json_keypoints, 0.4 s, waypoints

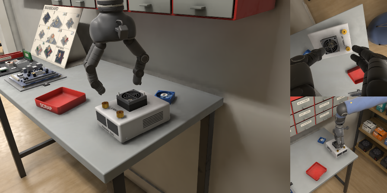R 627 -536 897, 1 1 -100, -68 73 0, 79, tips 0 -51 177, 15 50 178, -15 50 178. Base. Camera 96 -845 1140, 83 36 -43, 38 -92 -5
{"arm": {"points": [626.1, -537.4, 1017.3, 660.8, -572.6, 897.3, 593.7, -500.1, 897.3], "thumb": [0.0, -51.4, 176.6], "index": [15.2, 49.7, 177.8], "middle": [-15.2, 49.8, 178.1]}, "base": [0.0, 0.0, 0.000]}

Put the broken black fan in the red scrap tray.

{"arm": {"points": [637.1, -554.2, 1017.3, 634.4, -602.6, 896.8, 641.3, -503.8, 897.7], "thumb": [0.0, -51.8, 176.6], "index": [15.2, 50.1, 177.8], "middle": [-15.2, 50.2, 178.2]}, "base": [0.1, 0.0, 0.000]}
